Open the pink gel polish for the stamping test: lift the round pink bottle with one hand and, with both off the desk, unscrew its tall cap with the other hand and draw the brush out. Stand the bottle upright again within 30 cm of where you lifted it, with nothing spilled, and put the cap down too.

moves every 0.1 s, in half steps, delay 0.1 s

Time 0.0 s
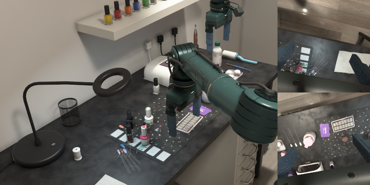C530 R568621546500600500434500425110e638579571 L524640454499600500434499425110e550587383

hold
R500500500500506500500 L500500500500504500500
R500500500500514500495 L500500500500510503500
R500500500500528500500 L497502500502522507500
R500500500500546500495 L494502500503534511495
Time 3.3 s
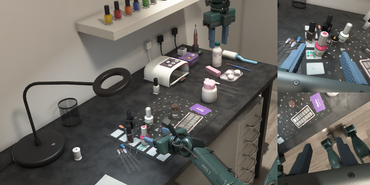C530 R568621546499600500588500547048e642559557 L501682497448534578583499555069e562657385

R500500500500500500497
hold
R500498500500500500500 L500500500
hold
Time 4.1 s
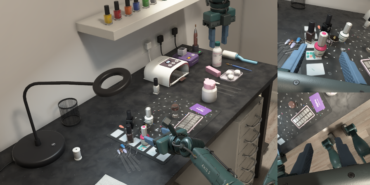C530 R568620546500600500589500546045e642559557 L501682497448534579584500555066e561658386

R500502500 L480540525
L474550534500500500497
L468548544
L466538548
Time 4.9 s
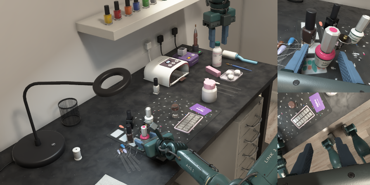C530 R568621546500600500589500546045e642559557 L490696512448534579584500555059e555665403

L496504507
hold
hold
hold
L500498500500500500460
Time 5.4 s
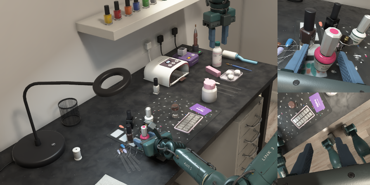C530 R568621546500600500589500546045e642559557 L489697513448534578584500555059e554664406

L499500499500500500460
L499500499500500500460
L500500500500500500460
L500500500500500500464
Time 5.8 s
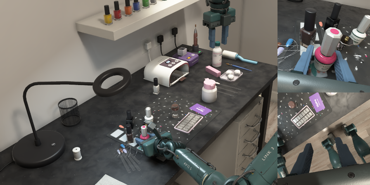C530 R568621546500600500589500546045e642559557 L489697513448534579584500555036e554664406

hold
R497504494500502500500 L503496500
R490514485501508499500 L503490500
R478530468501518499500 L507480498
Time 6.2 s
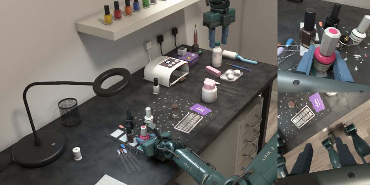C530 R568621546500600500589500546045e642559557 L489697513448534579584500555035e554664406

R464546450500528500500 L514466499
R457558438500534500500 L527452500
R452566431500538500500 L545438504500504500500
R451568430500540500500e440540461 L565440503501508499500
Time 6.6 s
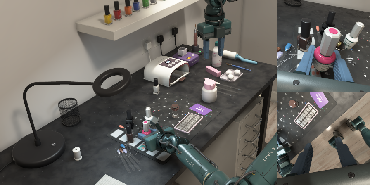C530 R561630536501600500596499529045e633562551 L492690513448534578584500555035e554663403

R452568428501540501500e441556473 L584454504501512499500
R452566431501538501500e443568480 L595470503500514500500
R454562435499538501500e445572477 L599478505500516500500
R461552445499532501500e457560473 L601482506500516500500
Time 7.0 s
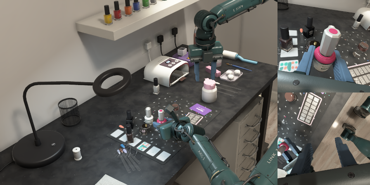C530 R551644521501600501600499500045e620574543 L509680514454534582587500548035e556661397

R473536461500522500500e471546478 L602482505500516500500
R485520478500512500500e484528488 L599482505500516500500
R494508492e494514497 L592484504500514500500
L578488504501512499500
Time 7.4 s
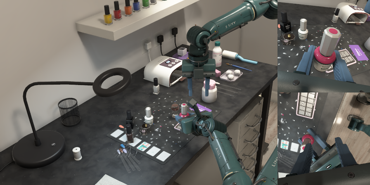C530 R545652512501600500599499483045e613584539 L528677515463534586592500539035e559661393

L552492502501508499500
L528496502500506500500
hold
hold
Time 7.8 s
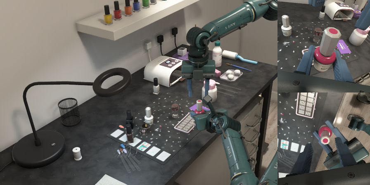C530 R544653512501600500598499482045e613585539 L542674516470534589595499532035e561663392

hold
R503510497501502501500
R506524497500504503493
R507538495500504500500
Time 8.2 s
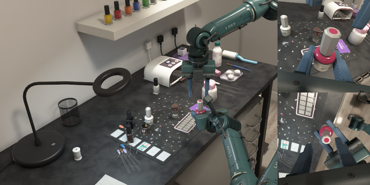C530 R544654512500600500598500482045e613585539 L543674516470534589595500532035e561662392

R506546497500504500496
R504544496
R503532500e496518507
R501516499e497514506
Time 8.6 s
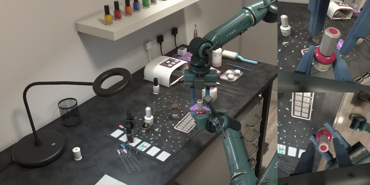C530 R546662511500600500598500479036e612587540 L543674516470534589595500532035e561662392

hold
hold
hold
R499500501
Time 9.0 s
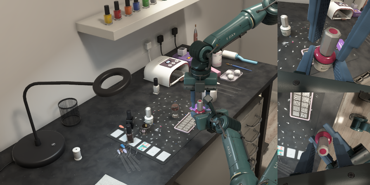C530 R546664511500600500598500479036e612589541 L543674516470534589595500532035e561662392

R497500503500500500463
Re497510506
hold
hold
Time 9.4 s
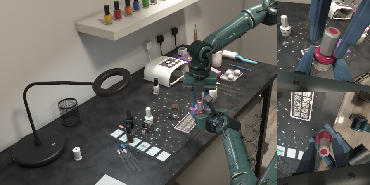C530 R545664511500600500598500479031e612590541 L543674516470534589595500532035e561662392

hold
hold
R499500499500496500500
R499500499500478500500
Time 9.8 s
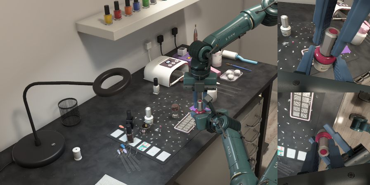C530 R546664511500600500598500479019e612590542 L543674516470534589595500532035e561662392

R499500499499456501500
R500500500499424501500
R500500500499398501500
R499500499499386501500
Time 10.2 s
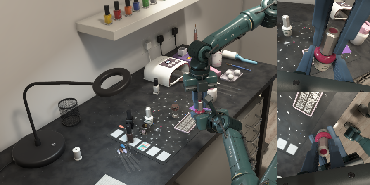C530 R546664511501600500598499519019e611592542 L543674516469534589594500533034e562663392

R499498499499384501500
R499500499499388501500
R497500497497390503500
R496500499497388503500
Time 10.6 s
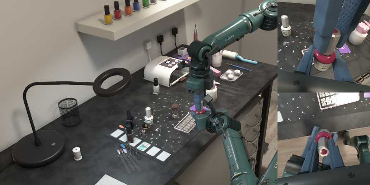C530 R546664511502600501552499585019e611595544 L543674516470534589595500532034e561662392

R497500497497386503500
R497500497497386503500
R497500497497386503500
R497498497497386503500
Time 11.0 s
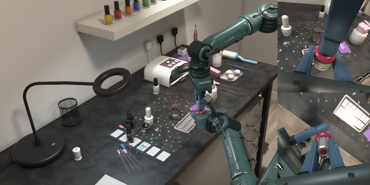C530 R546664511502600501483499599019e611598545 L543674516470534589595500532034e561662392

R497500497497388503500
R497500497497388503500
R498500496497388503500
R498500496496386502500
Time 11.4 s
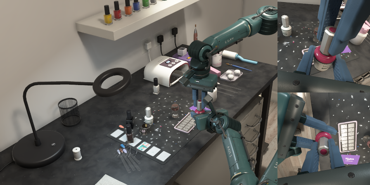C530 R546664512501600501411500546019e611601546 L543674516470534589595501532034e561662392

R497500494496386502500
R497500494496386502500
R498498496496388502500
R498500496496386502500
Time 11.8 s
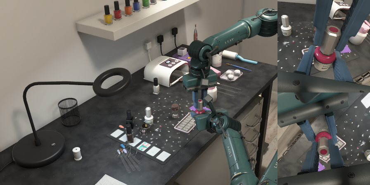C530 R546664512501600501406501466019e611603547 L543674516470535589595500532034e561662392

R498500496497386500500
R498500496497388500500
R498500496499388501500
R500500497499388501500
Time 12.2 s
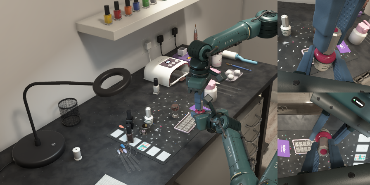C530 R545664512501600501453501412019e611604547 L543674516470535589595500532034e561662392

R500500497497394500510
R500500497497432500500
R499500499499476501500
R500500500
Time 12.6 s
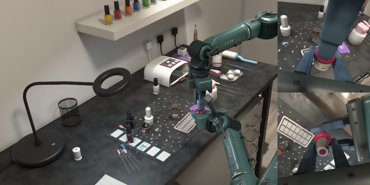C530 R545664511500600500521500402029e611606548 L543674516470534589595500532034e561662392

R500500500500508500500
R500500500500546500500e501488499
R500500500500586500500
R500500500500606500500
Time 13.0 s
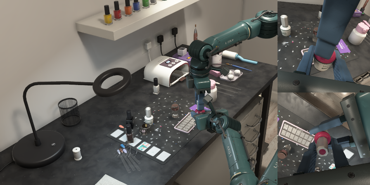C530 R545664511500600500508500400029e611605548 L543674516470534589595500532034e561662392

R500500500500610500500
R500500500500610500500
R500500500500610500500
R500500500500612500500
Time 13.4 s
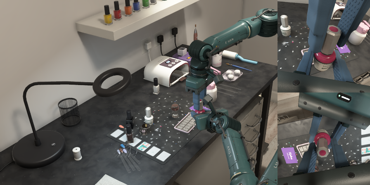C530 R545664511500600500428500431029e611603547 L543674516470534589595500532034e561662392

R500500500500610500500
R500500500500610500500
R500500500500612500500
R500500500500612500500
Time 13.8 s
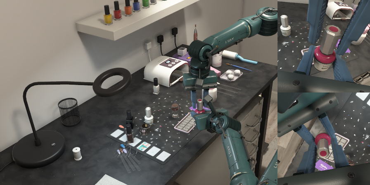C530 R545664511500600500400500505029e611602547 L543674516470534589595500532034e561662392

R500500500500610500500
R500500500500610500500
R500498500500610500500e501484496
R500498500500612500500
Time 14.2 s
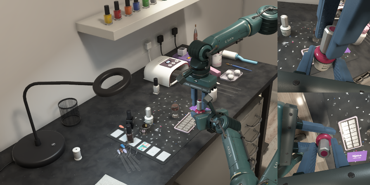C530 R545664511500600500427500569029e611600546 L543674516470534589595500532034e561662392

R500500500500610500500
R501500501500610500500
R501500499500612500500
R500500500500612500500
